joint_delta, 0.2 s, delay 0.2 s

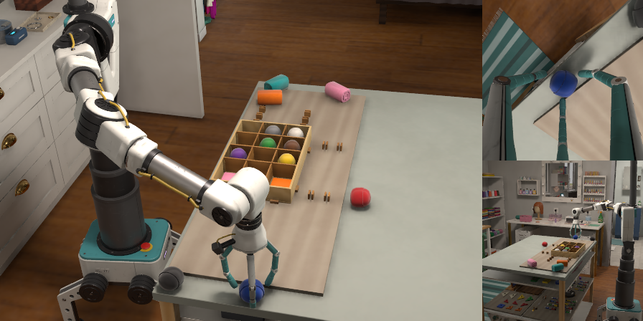R joints 100 69 -120 48 -72 74 57, 533 -668 32, 0 0 -100, -14 99 0, 75, tips 0 -44 199, 38 22 200, -38 22 199. Torso joints 325. Base. Camera 668 -1788 1158, -11 82 -56, 99 10 -4

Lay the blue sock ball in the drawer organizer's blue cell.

R497501505500497501501491t500505500i496498500m504498500
